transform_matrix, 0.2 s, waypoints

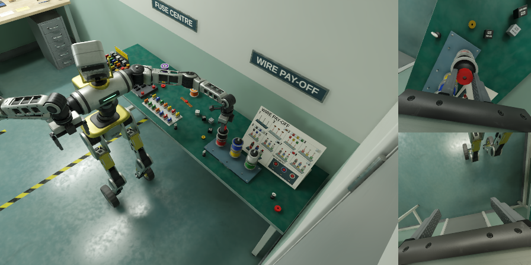R 296 -273 437, 0 0 -100, 0 100 0, 110. L 551 435 180, 0 0 -100, -32 95 0, 32. Base. Camera 1122 -408 1315, -43 48 -77, 70 71 4
right matrix: -1.000 0.002 0.001 0.296 0.002 1.000 0.000 -0.273 -0.001 0.000 -1.000 0.437; gripper: 0.110
left matrix: -0.948 -0.317 -0.003 0.551 -0.317 0.948 0.003 0.435 0.002 0.004 -1.000 0.180; gripper: 0.032
base: 0.000 0.000 0.000

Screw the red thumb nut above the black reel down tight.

right matrix: -1.000 0.002 0.001 0.296 0.002 1.000 0.000 -0.274 -0.001 0.000 -1.000 0.437
left matrix: -0.964 -0.267 -0.003 0.552 -0.267 0.964 0.003 0.434 0.002 0.004 -1.000 0.181; gripper: 0.045
